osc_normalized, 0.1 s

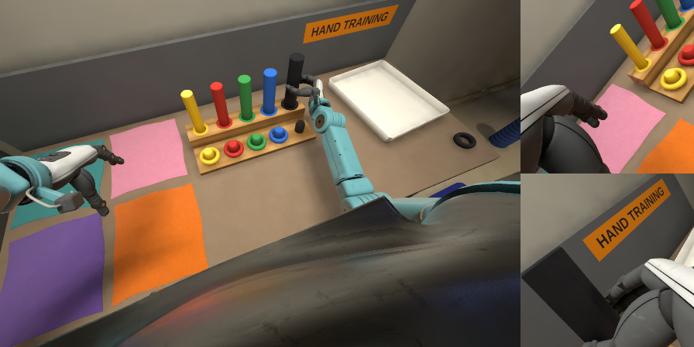R 631 -365 954, 87 46 -19, 47 -88 0, 38, tips 15 20 124, 21 72 125, 4 73 126. L 399 197 1032, 0 0 -100, -97 26 0, 96, tips 15 12 123, 21 -106 124, 4 -106 125. Base. Head -22 61. Camera 109 -25 1409, 45 -18 -87, -38 -93 0

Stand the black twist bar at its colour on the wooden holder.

[-0.001, 0.001, -0.014, 0.000, 0.000, 0.000, 0.52, 0.010, 0.003, -0.004, 0.000, 0.000, 0.000, -0.009, -0.001, -0.003, 0.000, 0.000, 0.000, 0.000, 0.000, 0.000, -1.00, 0.000, 0.000, 0.000, 0.000, 0.000, 0.000, 0.000, 0.000, 0.000, 0.000, 0.000, 0.000, 0.000, 0.000]
